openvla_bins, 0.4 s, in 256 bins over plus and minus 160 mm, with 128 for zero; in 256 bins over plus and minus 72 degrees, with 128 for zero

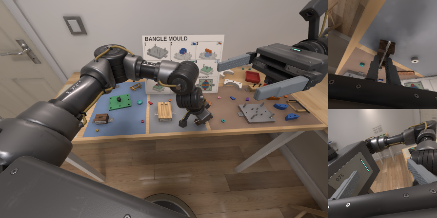R 150 -64 249, -96 28 -1, -19 -62 76, 110. L 187 39 589, 48 36 80, -48 -65 59, 16. Base. Head 17 48. Camera 490, 0 -66 -75

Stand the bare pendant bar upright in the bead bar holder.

128 128 128 128 128 128 255 129 128 129 128 128 128 0 128 128 128 128 128
